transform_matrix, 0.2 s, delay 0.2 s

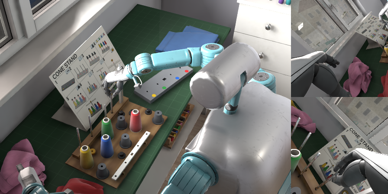R 673 -106 883, 17 8 -98, 89 41 19, 9, tips 15 35 125, 24 59 125, 6 60 125. L 515 460 996, 34 -14 -93, -88 31 -36, 96, tips 15 12 123, 21 -106 124, 4 -106 125. Base. Camera -173 812 2034, 43 -59 -69, -81 -59 0
right matrix: -0.423 0.890 0.174 0.673 0.906 0.415 0.082 -0.106 0.001 0.192 -0.981 0.883; gripper: 0.009; thumb: 0.015 0.035 0.125; index: 0.024 0.059 0.125; middle: 0.006 0.060 0.125
left matrix: -0.342 -0.878 0.335 0.515 -0.940 0.311 -0.143 0.460 0.021 -0.364 -0.931 0.996; gripper: 0.096; thumb: 0.015 0.012 0.123; index: 0.021 -0.106 0.124; middle: 0.004 -0.106 0.125
base: 0.000 0.000 0.000

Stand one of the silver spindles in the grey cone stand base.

right matrix: -0.422 0.890 0.174 0.673 0.906 0.414 0.083 -0.106 0.002 0.192 -0.981 0.881; gripper: 0.000; thumb: 0.015 0.043 0.125; index: 0.024 0.051 0.126; middle: 0.006 0.052 0.125
